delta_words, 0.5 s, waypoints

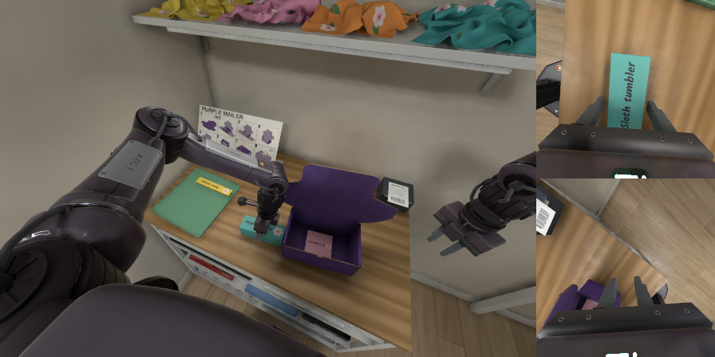R 456 512 226, -1 100 0, 31 0 -95, 30. L -22 680 365, -13 99 4, 32 0 95, 76. Base. Camera 731, 0 74 67, 100 0 0

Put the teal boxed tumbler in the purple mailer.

R right 0 L left 1 down 19 close 6 B500500500
